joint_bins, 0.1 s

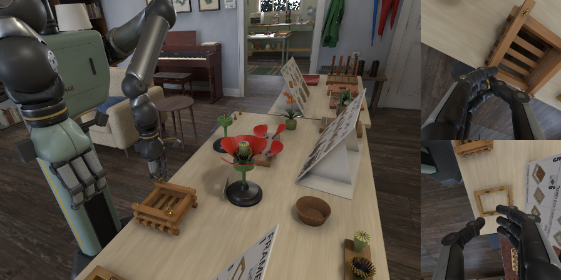R joints 138 48 -134 97 -81 28 136, 526 -372 322, 0 0 -100, 99 -12 0, 20, tips 0 -20 145, 23 18 147, 0 18 146, -23 18 147. L joints 114 -6 -128 102 -47 16 -50, 434 -52 111, -1 1 -100, 40 -92 -1, 0, tips 0 3 144, 23 3 143, 0 -9 148, -23 3 144. Torso joints 744. Base. Camera 919 -588 607, -39 79 -48, 91 41 -7

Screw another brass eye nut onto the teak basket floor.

128 128 128 128 128 128 128 41 128 128 128 128 128 128 128 128 128 128 128 128 129 128 128 128 128 128 85 0 128 128 128 128 128 128 128 128 128 128 128 128 127 128 128 128
